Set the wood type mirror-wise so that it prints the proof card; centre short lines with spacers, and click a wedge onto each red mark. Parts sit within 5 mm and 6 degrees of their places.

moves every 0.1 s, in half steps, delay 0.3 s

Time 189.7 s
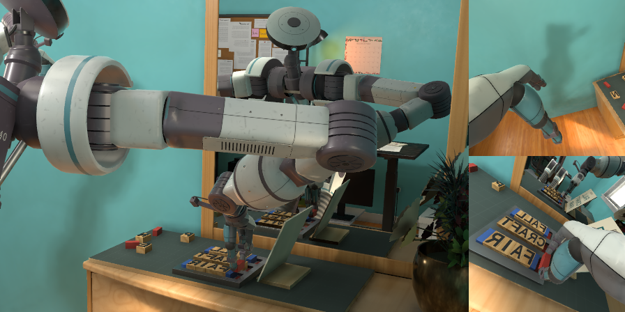C510 R509645641501600500543499590023t521528653i522588654m509555579e559541531 L353544721501600500475500403119t522514652i530370654m506370654e259551652

R502518501
R500514500500500500500
R498510499
R500508500
hold
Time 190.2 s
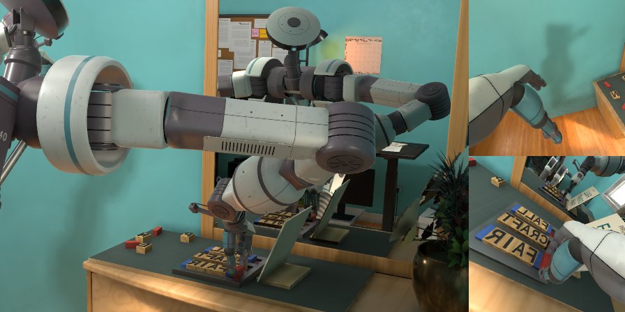C510 R509650641501600500544500590023t521528653i522588654m509555579e559542534 L353544722500600500475500403119t522514652i530370654m506370654e259551652

R500502500
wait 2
R500502500t501509499i501491499
R500504500t500499500i500499500
Ri500501500
hold
R500502500t500500499i500501500
Rt500499500i500501500
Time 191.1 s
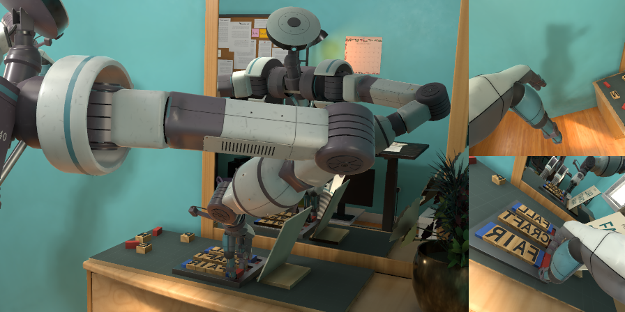C510 R509652641502600500544499590025t521527653i522588655m509555579e559543535 L353544721501600500475500403119t522514652i530370654m506370654e259551652

Rt500495500i499505500m500500501
R502496501t500491501i499510500m500499506
R499478502t500491500i499513500m500500507
R494458508i500507500m500500507
R477452533500498500500t500498500i500501500m500500507
R458458559m500499506e501492567
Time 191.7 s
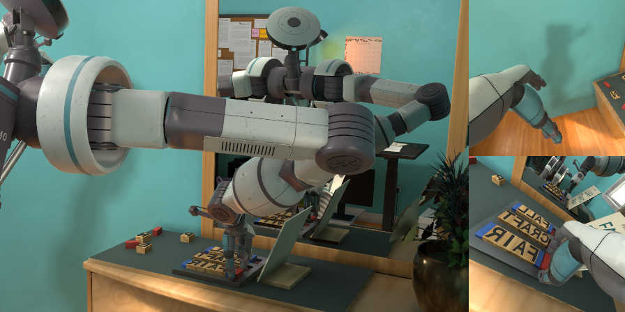C510 R509652641501600500544500590032t521522653i521594655m509555581e559543535 L353544721501600500475500403119t522514652i530370654m506370654e259551652

R446474577498496499500m500500505e496494602
R443490585498494499500e489494617
R442500586m500500501e485500616
R441500584500496500500e477504612
R440500582500494500500e473502608
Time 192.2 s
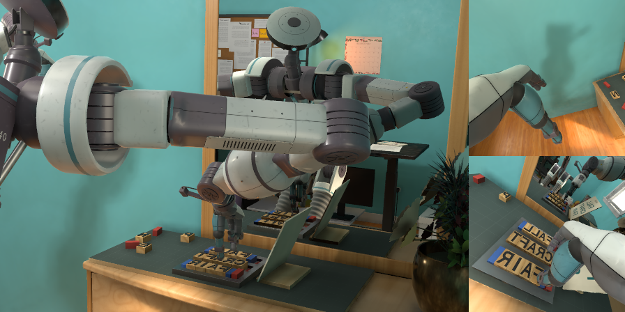C510 R500641654502600500542500591041t521516653i521600655m509554592e559541546 L353544721500600500475500403119t522514652i530370654m506370654e259551652

R440498582e468500605
R438500584502496501500e464500599
R440500585502494501500e459504593
R441500584e456504590
R441498584501496498500e453504588
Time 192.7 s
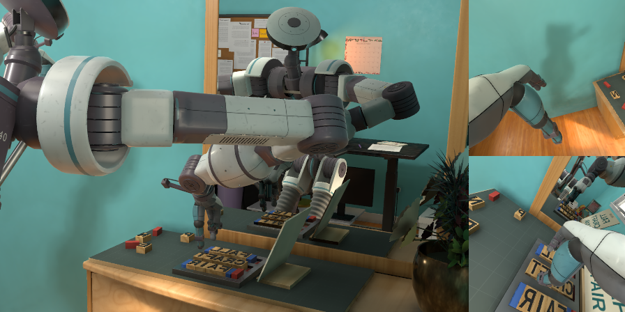C510 R483641677501600499538500592040t521516653i521600655m509554593e552541577 L353544721500600500475500403119t522514652i530370654m506370654e259551652

R440500582501494498500e451504584
R440498585e448504579
R441500584502496501500e446504575
R441500584502496501500e444504570
R441500584503496500500e440508570
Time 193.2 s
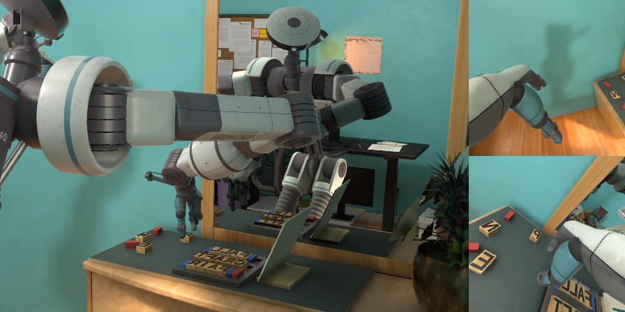C510 R469641698502600499534500594040t521516653i521600655m509554593e540542602 L353544721500600500475500403119t522514652i530370654m506370654e259551652

R440498585503496500500e434508567
R441500584501494498500e436510561
R442502582e433510559
R444510580502496501500e430516556
R446514577502496501500e430518549
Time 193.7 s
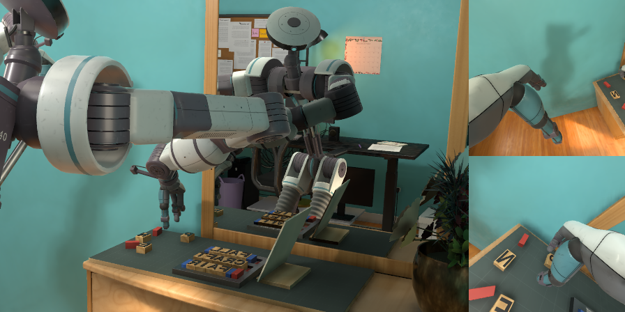C510 R450641723501600499530500595040t521516653i521600655m509554593e523543622 L353544721500600500475500403119t522514652i530370654m506370654e259551652

R466532549e448526533
R484540523503498500500e472526516
R498530506
hold
hold
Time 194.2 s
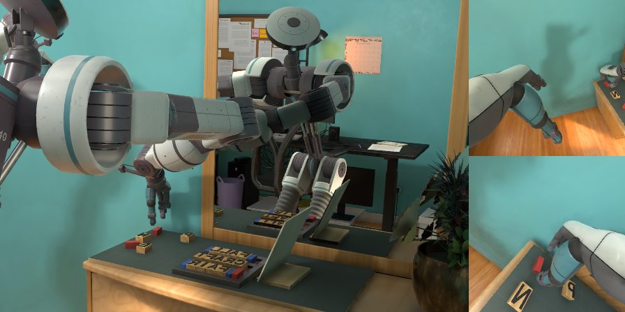C510 R438645741501600499527501596040t521516653i521600655m509554593e505547637 L353544722500600500475500403119t522514652i530370654m506370654e259551652

hold
hold
hold
R500516497t500503500i500496500
R498530496500498500500t500505500i500495500
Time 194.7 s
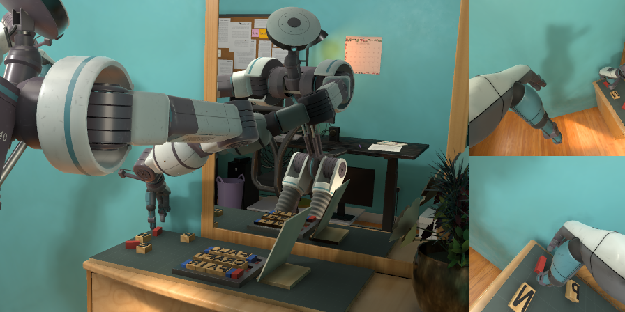C510 R437648742501600500527500596040t521516653i521600655m509554593e504550637 L353544721500600500475500403119t522514652i530370654m506370654e259551652

R498530499i500495500
R502518501t501504500i501495500
R500508500t501504500i501495500
Rt500504500i500495500
Rt500504500i500495500
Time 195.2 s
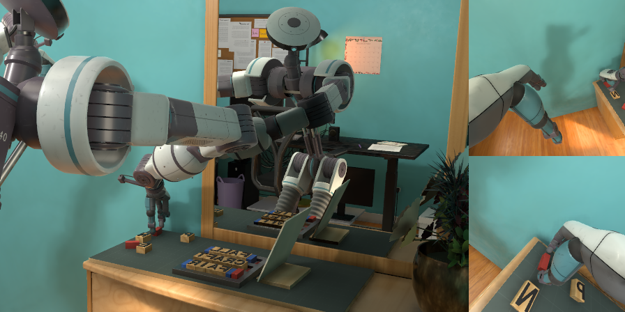C510 R437654741501600500526500597034t521521653i521595655m509554593e503553637 L353544721500600500475500403119t522514652i530370654m506370654e259551652

R500502500t500504500i501495500
Rt500504500i501495500
R500498500t500502499i500497499
R500478500t501509498i501491498m500500498
R505458497t501516497i502485497m500499496e512470497
